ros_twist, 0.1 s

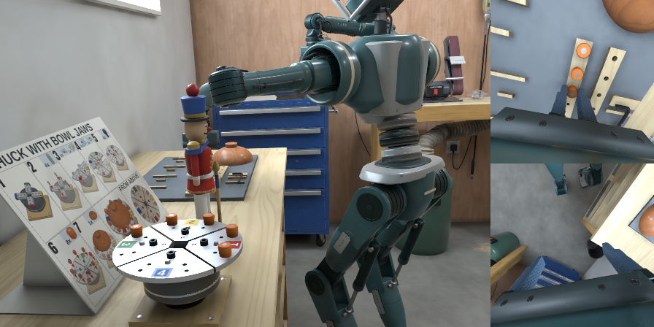R 402 -108 283, 0 0 -100, 0 100 0, 110. L 366 458 40, 0 1 -100, -69 -72 -1, 19. Base. Camera -768 1132 403, 77 -58 -26, -61 -79 -6

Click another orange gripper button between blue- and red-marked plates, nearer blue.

right_twist: {linear: {x: 0.000, y: 0.000, z: 0.000}, angular: {x: 0.00, y: 0.00, z: 0.00}}
right_gripper: {position: 0.110}
left_twist: {linear: {x: -0.010, y: -0.001, z: 0.080}, angular: {x: 0.00, y: 0.00, z: 0.00}}
left_gripper: {position: 0.000}
cmd_vel: {linear: {x: 0.000, y: 0.000}, angular: {z: 0.00}}
